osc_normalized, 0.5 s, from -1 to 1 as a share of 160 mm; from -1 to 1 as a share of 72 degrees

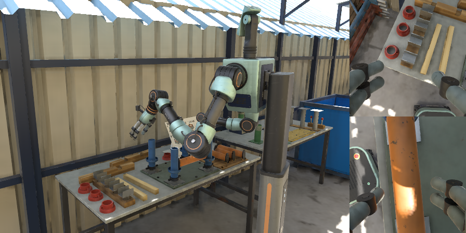R 456 -209 172, 11 30 -95, 93 -36 0, 60, tips 0 -40 146, 12 38 147, -12 38 147. L 501 320 417, 52 0 -85, 0 -100 0, 62, tips 0 40 145, 12 -39 146, -12 -39 146. Base. Camera -375 1449 827, 50 -84 -22, -86 -51 1

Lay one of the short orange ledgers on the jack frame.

[-0.095, -0.711, 0.470, -0.023, 0.050, -0.394, 0.36, 0.000, 0.060, -0.014, 0.000, -0.051, -0.010, 0.000, -0.050, -0.010, -0.001, -0.003, 0.001, 0.000, 0.000, 0.000, 0.02, 0.000, 0.000, 0.000, 0.000, 0.000, 0.000, 0.000, 0.000, 0.000, 0.000, 0.000, 0.000]
